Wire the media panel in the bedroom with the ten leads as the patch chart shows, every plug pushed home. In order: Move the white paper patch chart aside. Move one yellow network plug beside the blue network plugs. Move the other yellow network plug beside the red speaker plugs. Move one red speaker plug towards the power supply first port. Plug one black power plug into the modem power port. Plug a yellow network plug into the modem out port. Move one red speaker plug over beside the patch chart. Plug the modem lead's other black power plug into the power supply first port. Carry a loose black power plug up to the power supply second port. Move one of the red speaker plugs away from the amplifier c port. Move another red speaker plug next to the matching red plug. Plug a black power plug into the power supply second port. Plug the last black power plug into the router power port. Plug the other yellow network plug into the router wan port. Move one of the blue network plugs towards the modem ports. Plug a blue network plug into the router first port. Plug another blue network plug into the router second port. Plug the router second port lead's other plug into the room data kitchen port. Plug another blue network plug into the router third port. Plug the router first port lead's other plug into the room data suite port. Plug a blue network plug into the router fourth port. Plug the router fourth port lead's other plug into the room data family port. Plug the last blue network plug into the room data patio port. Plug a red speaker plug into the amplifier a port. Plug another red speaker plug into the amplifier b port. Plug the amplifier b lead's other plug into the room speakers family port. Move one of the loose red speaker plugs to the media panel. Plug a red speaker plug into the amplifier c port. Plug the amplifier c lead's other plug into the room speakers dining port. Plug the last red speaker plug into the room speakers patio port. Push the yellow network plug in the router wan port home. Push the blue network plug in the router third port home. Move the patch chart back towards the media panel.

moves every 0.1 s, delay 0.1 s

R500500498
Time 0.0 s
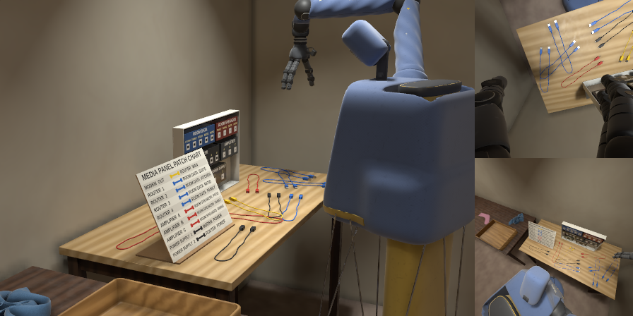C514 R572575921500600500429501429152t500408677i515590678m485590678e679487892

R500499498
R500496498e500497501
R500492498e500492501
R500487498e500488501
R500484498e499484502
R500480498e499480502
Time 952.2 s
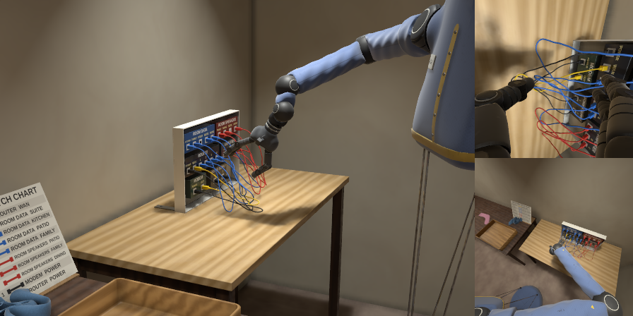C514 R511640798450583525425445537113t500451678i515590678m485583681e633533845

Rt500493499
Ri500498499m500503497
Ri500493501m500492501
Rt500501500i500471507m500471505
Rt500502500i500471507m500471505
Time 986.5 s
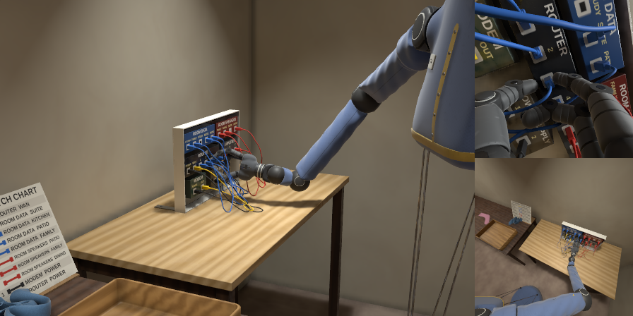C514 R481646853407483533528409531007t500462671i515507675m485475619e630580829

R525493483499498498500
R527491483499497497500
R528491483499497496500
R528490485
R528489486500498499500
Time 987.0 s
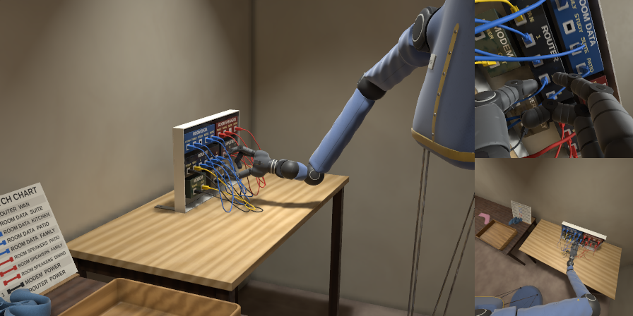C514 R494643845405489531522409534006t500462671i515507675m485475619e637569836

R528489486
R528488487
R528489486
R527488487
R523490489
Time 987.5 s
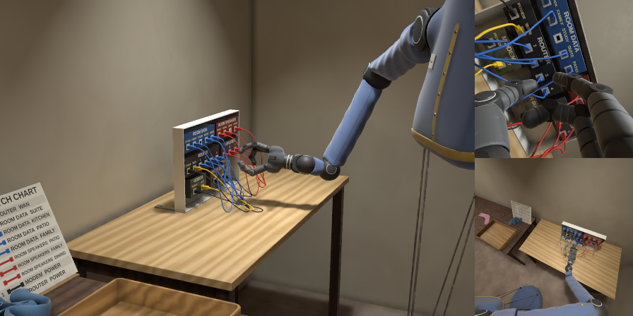C514 R508637838405490529521408535006t500462671i515507675m485475619e643559840

R519492491
R513494493
R509496495
hold
hold
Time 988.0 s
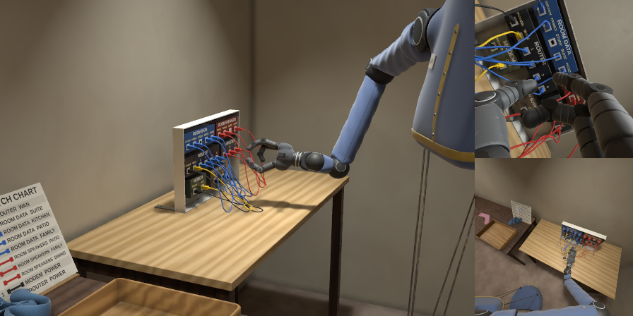C514 R516634835405489529521408534006t500462671i515507675m485475619e645554842

hold
hold
Rt500481506i500548503m500545552
Rt500475506i500551504m500579561
Rt500470504i500547503m500590548
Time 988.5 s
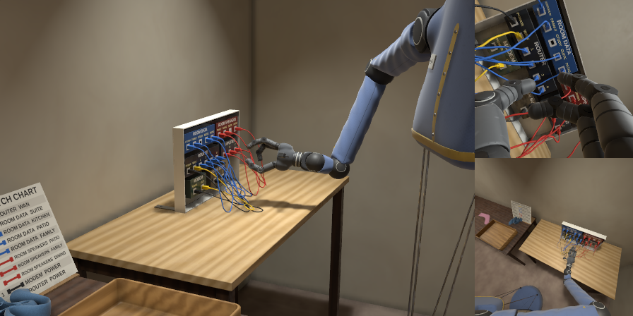C514 R516634835405489529521409534034t500452675i515528679m485489650e645555842

Rt500474501i500538499m500569514
Rt500474500i500535498m500545500
Rt500480500i500522499m500530498
Rt500487499
Rt500495500i500507499
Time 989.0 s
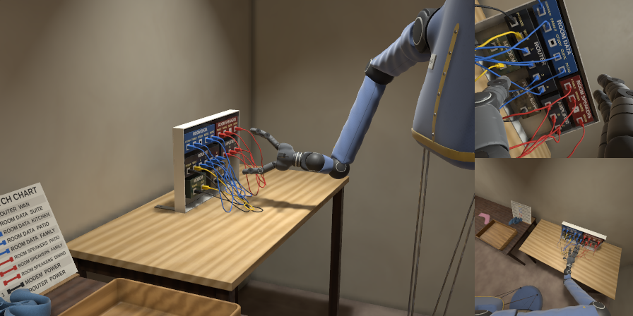C514 R516634835405489529521409534152t500411678i515585679m485587679e645555842

Rt500498499
R508499496t500508499i500493499m500491500
R520499491t500511500i500489500m500487500e508499501
R526500488t500511499i500489499e514500501
R524500489t500509499i500490499m500491499e513500501
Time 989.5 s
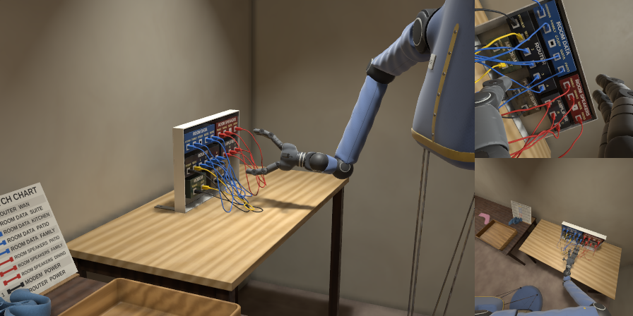C514 R522634832405489529521408534137t500419677i515578678m485579679e649554842

R520499490t500507499i500489499m500490499
R519500490t500506500i500488500m500489500
R519500490t500506500i500487500m500489500e511503499
R519500490t500507500i500487500m500488500e517504499
R521500490t500508500i500488500m500489500e521504499
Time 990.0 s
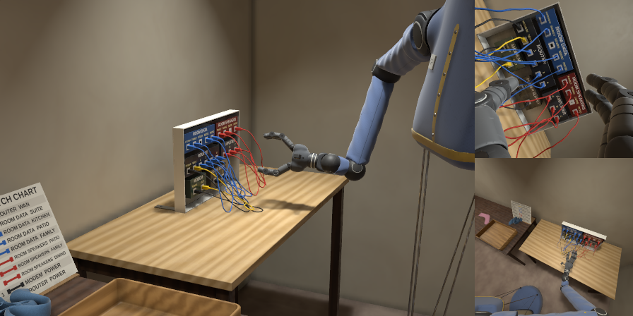C514 R531634828405489529521408534112t500429677i515562678m485565678e652554843

R522500490t500508500i500487500m500488500e522505498
R522500490t500509500i500488500m500488500e523504498
R521500490t500509500i500488500m500488500e523503498
R521499490t500510500i500488500m500488500e522504497
R524499488t500510500i500490500m500488500e525505496
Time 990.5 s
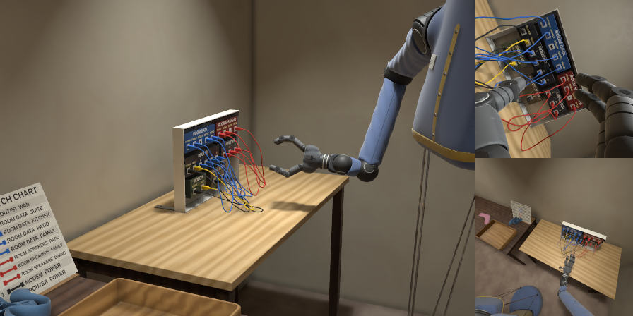C514 R541634823405489529521409535081t500442677i515544678m485547678e664556842

R528500486t500510500i500495500m500495500e529505495
R532500485t500512500i500497500m500495500e531505494
R532499485t500512500m500496500e533504493
R533500484t500501500m500498500e536506491
R531500485t500510498i500490498m500489498e537506490
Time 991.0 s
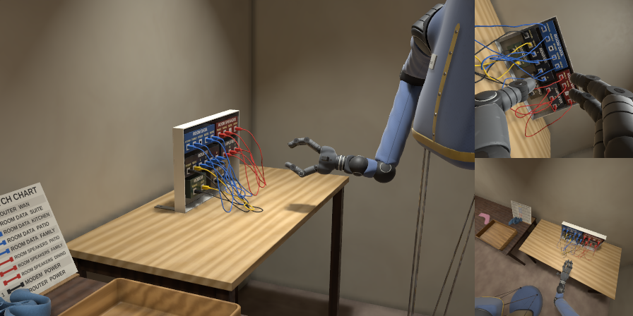C514 R556634815405489529521409535055t500459677i515536678m485537678e679559839

R524500488501501500500t500504500i500499500m500499500e530503492
R516499492t500511498i500494499m500493498e520503493
R507500496500500501500t500500501i500504501m500504501
hold
hold
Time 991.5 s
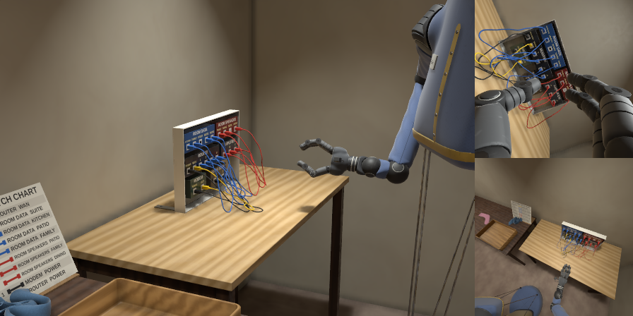C514 R565634811405489529521409535044t500465676i515532677m485532677e693561835

hold
Ri500501500
hold
R500501498
hold
R500501498
hold
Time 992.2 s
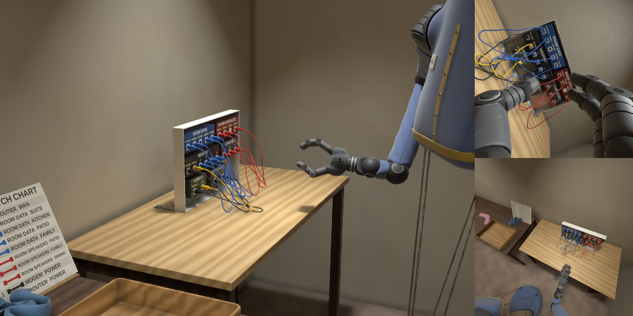C514 R565634811405489529521409535049t500463677i515535678m485535678e693562835

hold
hold
B502501503
B508504511
B516508523
B525512535
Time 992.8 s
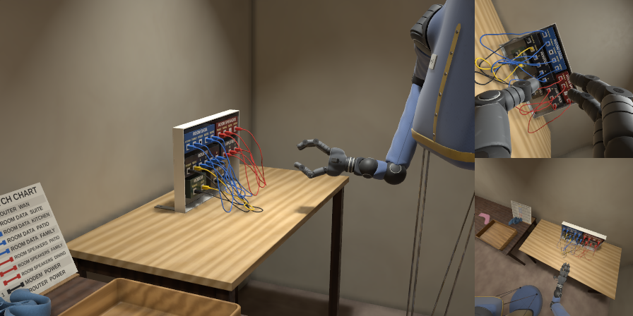C514 R557634806404489526521409535049t500463677i515535678m485535678e684562834

B532516546
B538519555
B544523564
B549526571
B553528576
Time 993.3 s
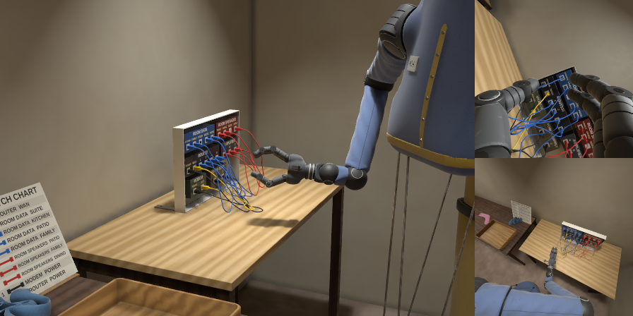C514 R507634765401489506513409539049t500463677i515535678m485535678e626562819

B555529579
B556530581
B555530581
B554529579
B551528575
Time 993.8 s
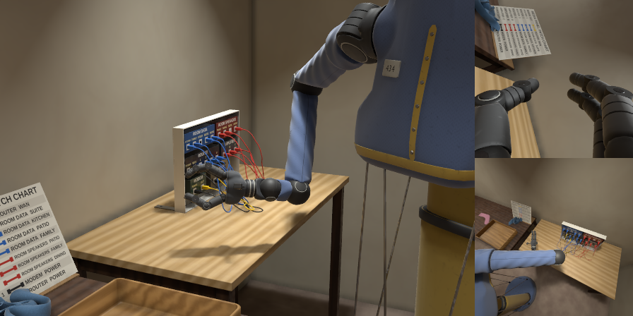C514 R454634693403489477501409541049t500463677i515535678m485535678e553562779

B547525569
B542522561
B536518551
B529515541
B522511531
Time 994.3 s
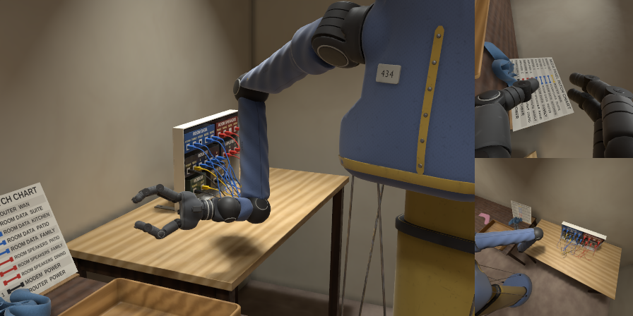C514 R431634633410489458493409540049t500463677i515535678m485535678e510562738

B513506519
hold
hold
hold
hold
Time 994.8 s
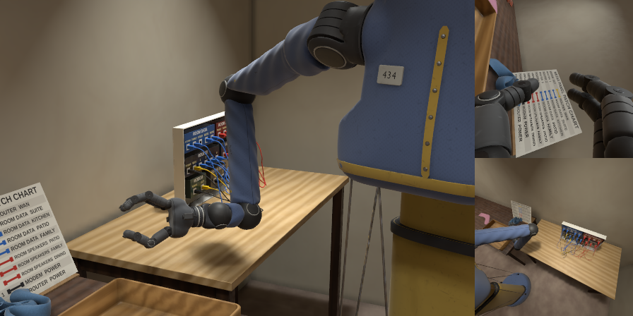C514 R429634624412489455491409540049t500463677i515535678m485535678e503562731

hold
hold
hold
hold
hold
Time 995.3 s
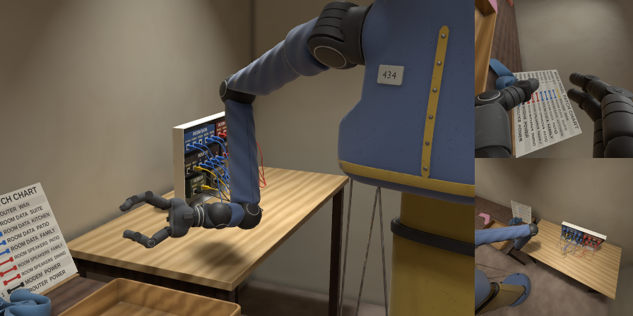C514 R428634624412489455491409540049t500463677i515535678m485535678e503562731

Re505499503
Re516502507
Re523505509
Re525505510
Re526505509
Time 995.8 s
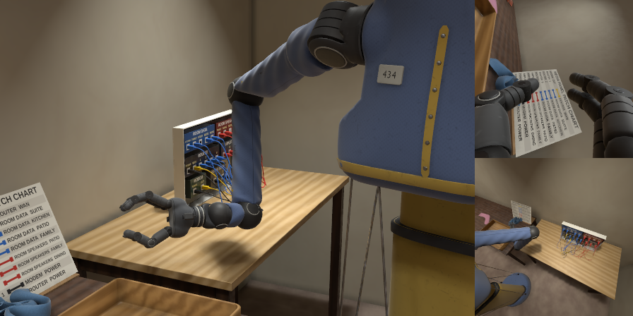C514 R429634624412489455491409540049t500463677i515535678m485535678e513565734

R501500500e528505509
Re529506508
Re528507507
R501500500e529508506
Re531509505
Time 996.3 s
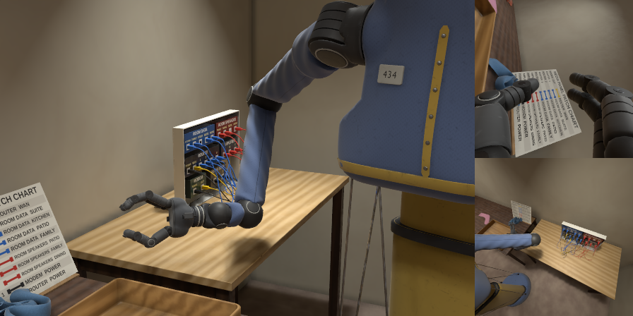C514 R428634624411489455491409540049t500463677i515535678m485535678e529570738

Re531509504
Re531510502
Re532511501
Re532511500
Re531511499
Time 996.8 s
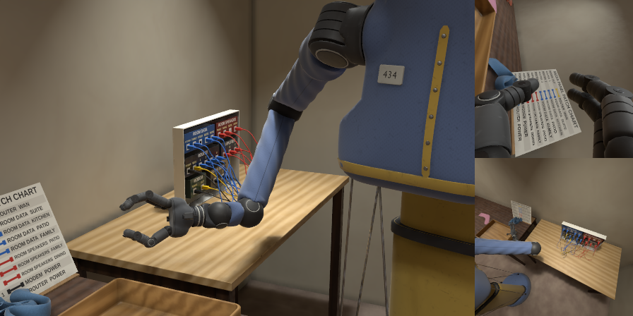C514 R429634624411489455491409540049t500463677i515535678m485535678e543576738

Re531512498
Re531513496
Re531513495
Re530514493
Re530514492
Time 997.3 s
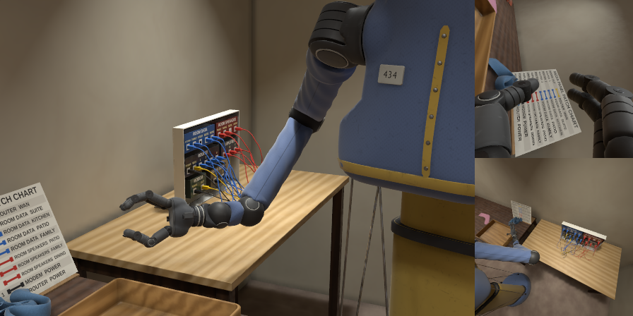C514 R429634624411489455491409540049t500463677i515535678m485535678e564585735

R501500500e530514491
Re529515489
Re528516488
Re527516486
Re526516485
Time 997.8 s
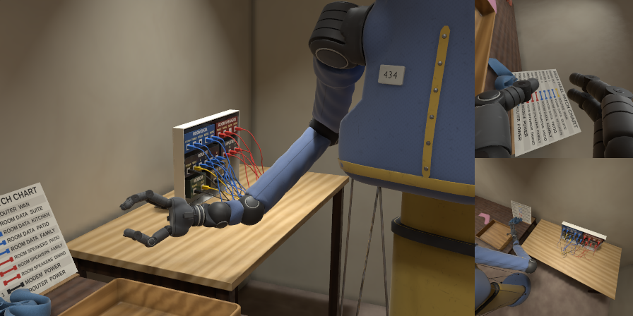C514 R429634624412489455491409540049t500463677i515535678m485535678e577593730

Re525516484
Re524517483
Re523517482
Re523517480
Re521517479
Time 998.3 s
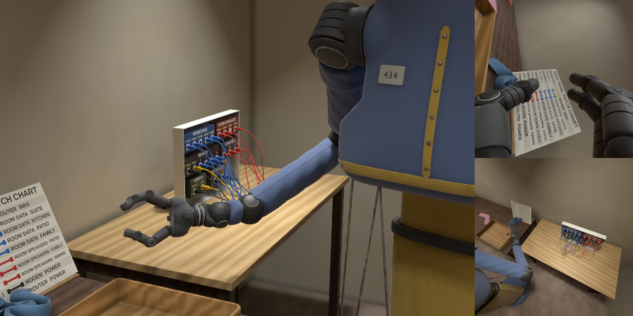C514 R429634624412488455491409540049t500463677i515535678m485535678e593604718

R501501499e520517479
Re519517478
Re518517476
R500501499e517517475
R496499500503497499500e504506492
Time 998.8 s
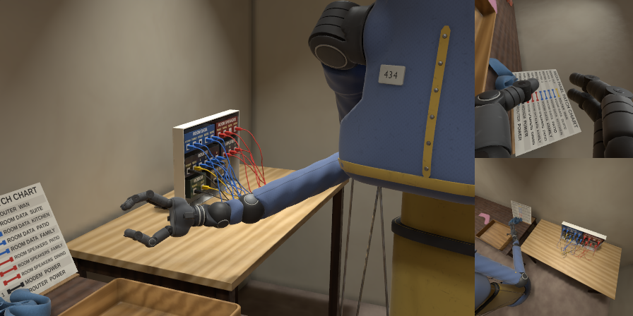C514 R429634624412488455491409540049t500463677i515535678m485535678e604614705

R491493501506492497500
R482486502510486495500e464471542
R475482503513480493500e452469544
R472478504516477491500e443472539
R471477504517476491500e434473535
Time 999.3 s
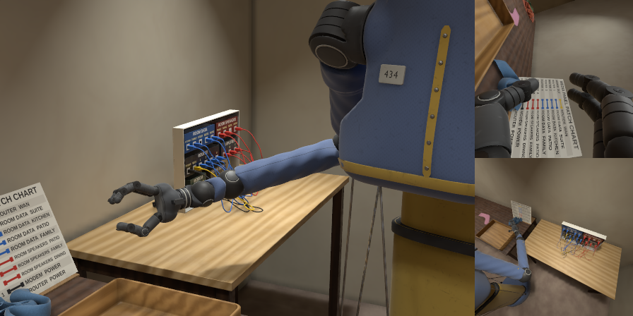C514 R421628625424503436478405522050t500463677i515535678m485535678e593606717

R471477502517476492500e424474529
R471478501517477493500e418475522
R471480502517478494500e414475516
R470482502516478495500e410474509
R470484501516478496500e409472503
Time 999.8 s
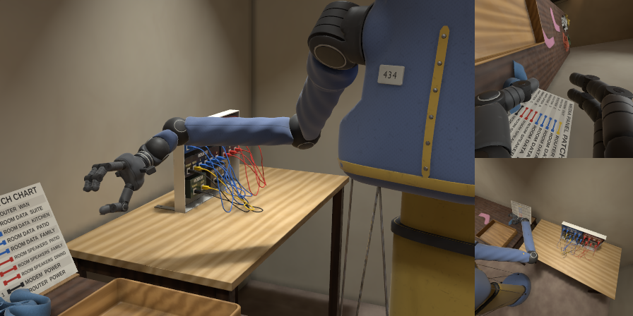C514 R405617627459535416466409478050t500463677i515535678m485535678e548592730

R472485500515481497500e415466501
R475487500514483498500e424455504
R478488500513484499500
R479490501513484500500
R478490501513484500500
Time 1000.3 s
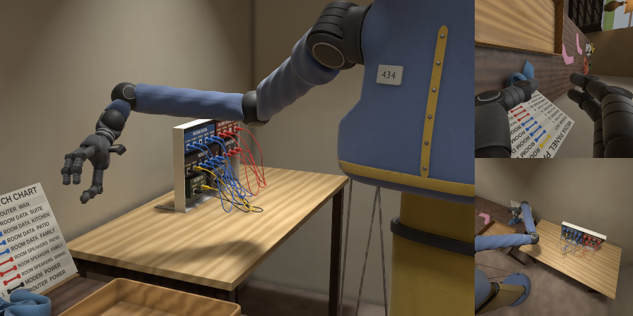C514 R393611629486556418476418448050t500463677i515535678m485535678e511570731

R477490500513484500500
R477491500513484500500e436446482
R477492501513484501500e440452476
R476492501512484503500
R476493501513484504500e444447470
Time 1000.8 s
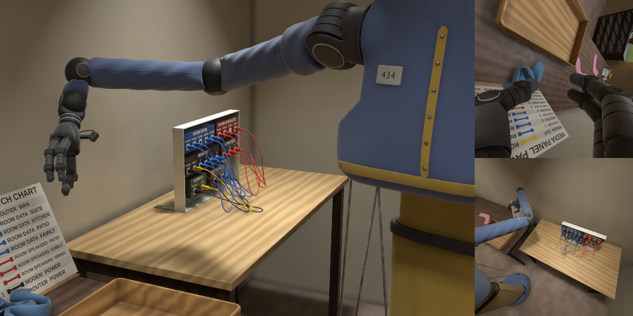C514 R380607630506572431496431427050t500463677i515535678m485535678e481543723

R476493502513484504500e448448466
R475493502513484505500e449445463
R476494502513484505500e454441460
R476493503512484505500
R477494503512485506500
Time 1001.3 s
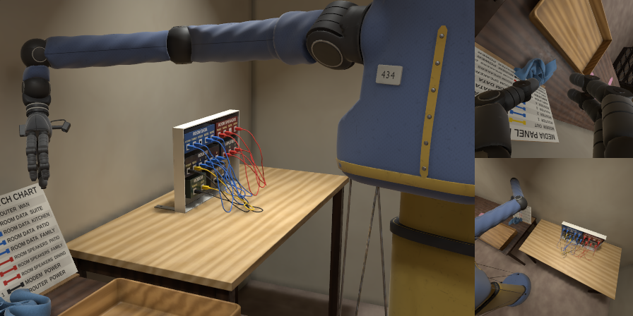C514 R366604631517586452524449417050t500463677i515535678m485535678e458516704

R475494503512483507500
R472495504513482508500
R468496504514480510500
R465498504514478512500e473456440
R463498505513477513500e478459442
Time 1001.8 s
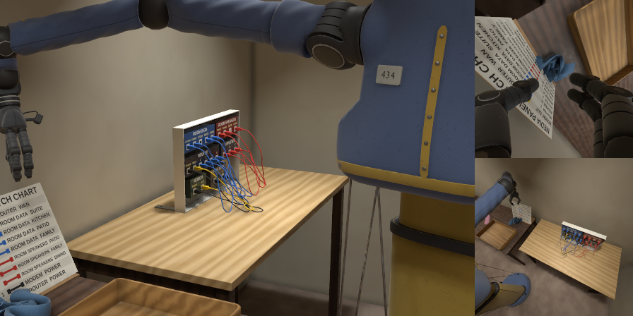C514 R352602634516596475554470421050t500463677i515535678m485535678e445495684

R462497507513477514500
R462504508513477515500
R463514508512477516500
R470525508510481513500
R482533506507488509500
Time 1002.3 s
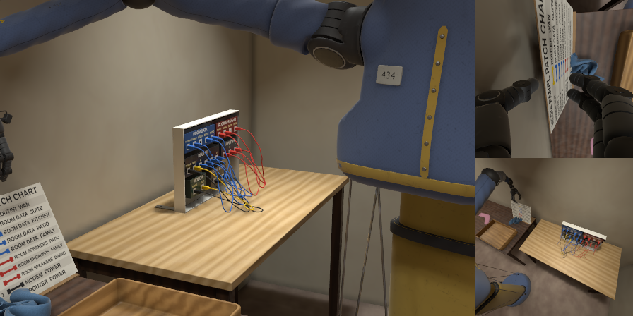C514 R329607638497600501587504451049t500464677i515535678m485535678e436482660

R491533502504494506500
R495528503t500495500
R497521504t500494500
Rt500493500
hold
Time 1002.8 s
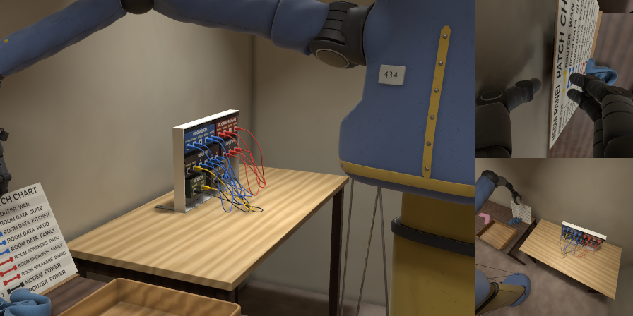C514 R327617637487599507589514457045t500467677i515535678m485535678e435485659

Rt500492500
Rt500491500
R500507505496500493500t500499500m500499500
R500513504495500491500t500508498i500495499m500494499
R501519504495499489500t500518495i500487497m500487497
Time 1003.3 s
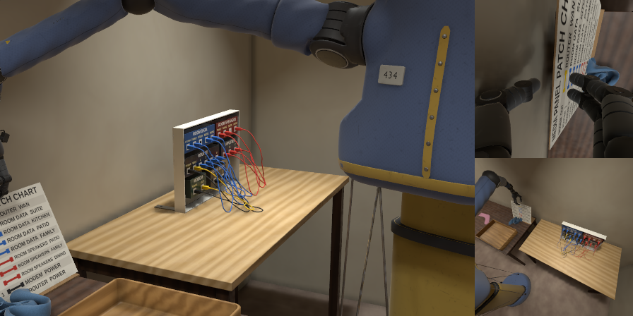C514 R327618637488599505589513457042t500469676i515534678m485534678e435487659

R501521504496499490500t500525491i500479495m500479494
R502519503496500492500t500491502i500500501m500501501
R504516503t500480506
R505514503t500473507e493514484
R502513504t500479503m500504501e493512482
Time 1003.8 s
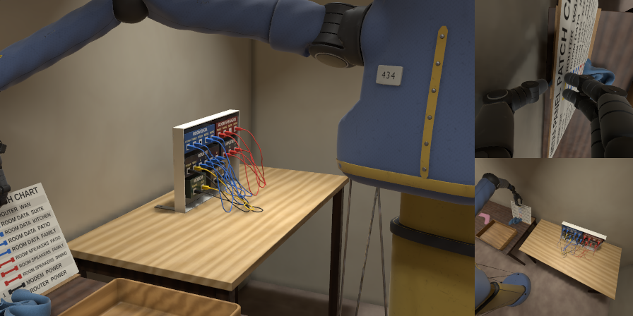C514 R327626637494600503591506458035t500471677i515529678m485529678e433491654

R500511505t500485501e493515484
Re494515487
hold
Rt500494499
hold
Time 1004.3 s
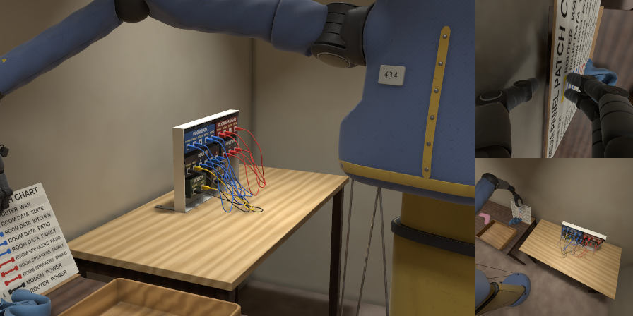C514 R327628637492600504590509458044t500464678i515530678m485530678e433491654

Rt500505499i500496500m500495500
Rt500506499
Rt500506499i500496500m500495500
Rt500505500i500496500m500495500
Rt500504500i500496500m500495500
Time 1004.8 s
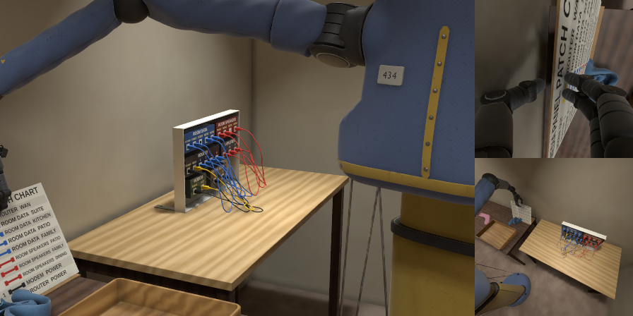C514 R327628637493600503590507458028t500475676i515526678m485525678e432491653

Rt500504501i500496501m500499500
Rt500504500i500496500m500501500
Rt500504500i500495500m500502500
Rt500505500i500500499
Rt500504500i500501500
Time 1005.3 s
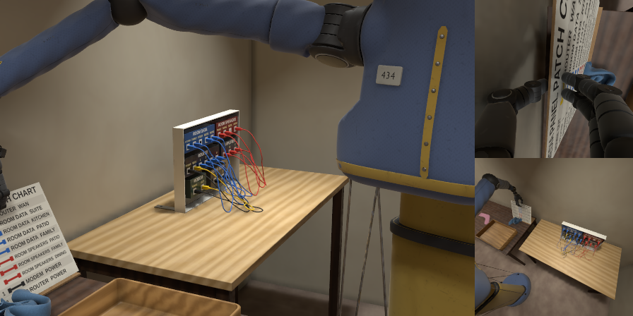C514 R326629638497600502591504458017t500483676i515521678m485524678e432492652

Rt500504500
Rt500504500
R503500500t500504500
Rt500504500
Rt500499500i500499500m500499500
